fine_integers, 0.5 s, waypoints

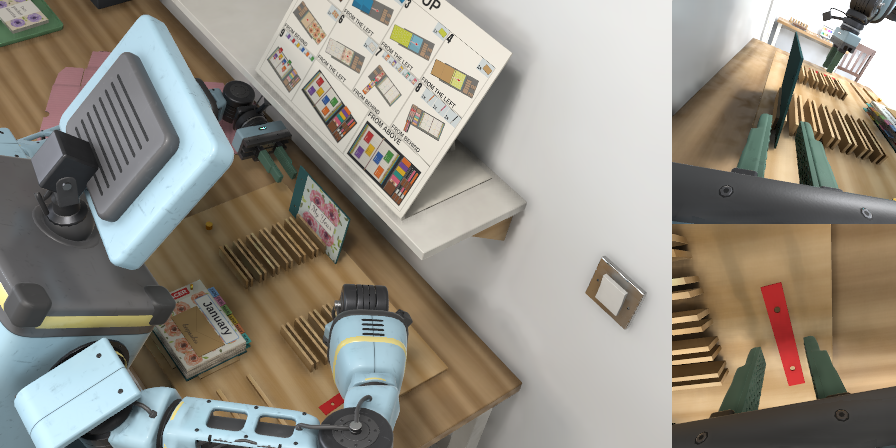R 495 -260 43, 1 0 -100, 11 -99 0, 38. L 657 206 72, -3 -99 -17, -99 0 16, 24. Base. Camera -156 -919 1380, 45 53 -72, 82 -56 10
49487,-26049,4296,31358,1701,116,3828,65706,20632,7179,13935,-12141,9938,2431,0,0,0

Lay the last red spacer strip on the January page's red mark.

49378,-26193,1941,31363,1750,132,3828,65709,20603,7189,13934,-12141,9937,2431,-7,13,0
